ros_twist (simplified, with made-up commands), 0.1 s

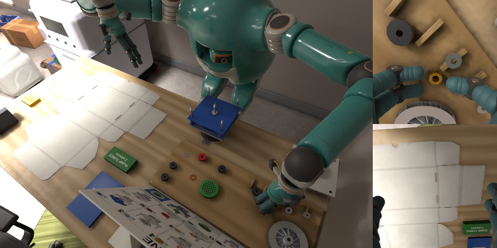R 439 -220 957, 0 0 -100, 0 100 0, 126, tips 0 -75 146, 12 74 147, -12 74 147. L 573 439 750, 1 0 -100, -71 71 0, 24, tips 0 22 129, 12 -20 130, -12 -20 131. Base. Camera 882 392 1406, -51 -40 -77, -55 83 -7

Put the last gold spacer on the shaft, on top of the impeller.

right_twist: {linear: {x: 0.000, y: 0.000, z: 0.000}, angular: {x: 0.00, y: 0.00, z: 0.00}}
right_gripper: {position: 0.126}
right_thumb: {thumb_x: 0.000, thumb_y: 0.000, thumb_z: 0.000}
right_index: {index_x: 0.000, index_y: 0.000, index_z: 0.000}
right_middle: {middle_x: 0.000, middle_y: 0.000, middle_z: 0.000}
left_twist: {linear: {x: 0.000, y: 0.000, z: -0.013}, angular: {x: 0.00, y: 0.00, z: 0.00}}
left_gripper: {position: 0.014}
left_thumb: {thumb_x: 0.000, thumb_y: 0.000, thumb_z: 0.000}
left_index: {index_x: 0.000, index_y: 0.000, index_z: 0.000}
left_middle: {middle_x: 0.000, middle_y: 0.000, middle_z: 0.000}
cmd_vel: {linear: {x: 0.000, y: 0.000}, angular: {z: 0.00}}
